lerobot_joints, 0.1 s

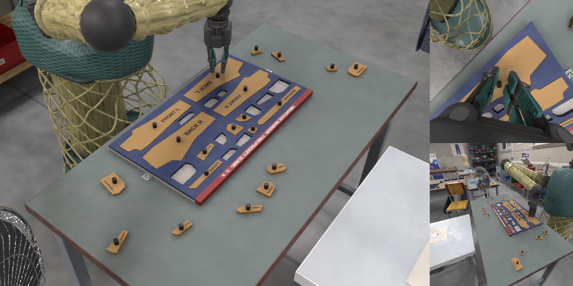R joints 117 26 71 130 -76 -70 -19, 481 38 48, 1 0 -100, 89 46 0, 20. Torso joints 490. Base. Camera 1214 -1047 996, -40 58 -71, 83 56 -1
{"j1.pos": 116.6, "j2.pos": 25.7, "j3.pos": 71.1, "j4.pos": 130.4, "j5.pos": -75.6, "j6.pos": -70.1, "j7.pos": -19.4, "grip.pos": 18, "t1.pos": 489.8, "forward.pos": 0.0, "left.pos": 0.0, "turn_left.pos": 0.0}

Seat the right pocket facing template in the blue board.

{"j1.pos": 116.7, "j2.pos": 24.0, "j3.pos": 72.2, "j4.pos": 128.9, "j5.pos": -74.4, "j6.pos": -70.6, "j7.pos": -19.2, "grip.pos": 29, "t1.pos": 489.5, "forward.pos": 0.0, "left.pos": 0.0, "turn_left.pos": 0.0}
